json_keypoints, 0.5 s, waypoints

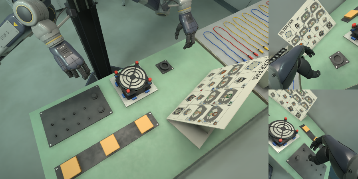R 399 -166 215, 0 0 -100, 97 26 0, 22, tips 15 28 124, 24 66 126, 6 65 125, -9 40 66, -21 39 60. L 423 349 146, 1 0 -100, -100 0 -1, 62, tips 15 -8 124, 23 -85 125, 6 -85 125, -10 -40 66, -22 -39 60. Base. Camera 785 -153 680, -40 24 -88, 51 86 0
{"right": {"points": [398.7, -166.0, 334.9, 378.2, -171.0, 214.9, 419.1, -160.1, 215.0], "thumb": [14.7, 27.9, 124.3], "index": [24.1, 65.6, 125.8], "middle": [6.4, 65.0, 125.3], "ring": [-9.5, 40.1, 65.7], "little": [-21.0, 39.2, 59.9]}, "left": {"points": [421.9, 349.5, 266.1, 382.1, 349.4, 145.8, 463.8, 349.2, 146.5], "thumb": [14.9, -8.3, 124.4], "index": [23.4, -85.1, 125.4], "middle": [5.8, -84.9, 125.5], "ring": [-10.2, -40.5, 66.0], "little": [-21.7, -38.9, 59.8]}, "base": [0.0, 0.0, 0.000]}

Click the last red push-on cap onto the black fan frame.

{"right": {"points": [409.5, -247.5, 328.2, 388.8, -252.6, 208.2, 429.8, -241.8, 208.2], "thumb": [14.8, 28.0, 124.4], "middle": [6.1, 64.8, 125.3], "little": [-20.8, 39.2, 60.1]}, "left": {"points": [421.6, 348.9, 266.3, 381.9, 349.1, 145.9, 463.6, 348.7, 146.7], "thumb": [15.0, -8.3, 124.4], "index": [23.4, -85.0, 125.5], "middle": [5.8, -85.1, 125.5], "ring": [-10.3, -40.4, 65.9], "little": [-21.6, -39.2, 59.2]}, "base": [-0.1, 0.0, 0.000]}
